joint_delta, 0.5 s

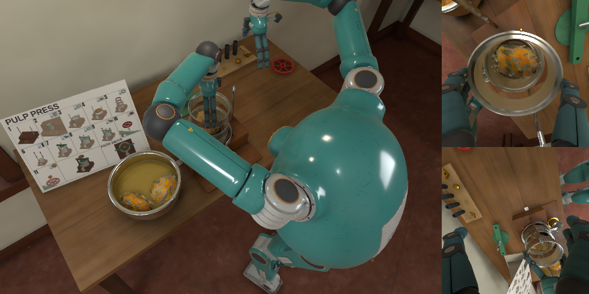R joints 106 76 -60 105 109 -105 -89, 442 -238 345, 0 1 -100, -84 54 0, 126, tips 0 -88 137, 12 87 139, -12 87 139. L joints 117 37 -84 91 -75 84 32, 461 -9 230, 0 1 -100, 71 -71 -1, 126, tips 0 80 142, 12 -80 142, -12 -81 142. Torso joints 452. Base. Camera -33 570 1104, 34 -45 -83, -78 -62 2

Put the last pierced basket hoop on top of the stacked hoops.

R499499499500500500500500t500500500i500500500m500500500 L490499494504490491507500t500478507i500517506m500519507 B500500500
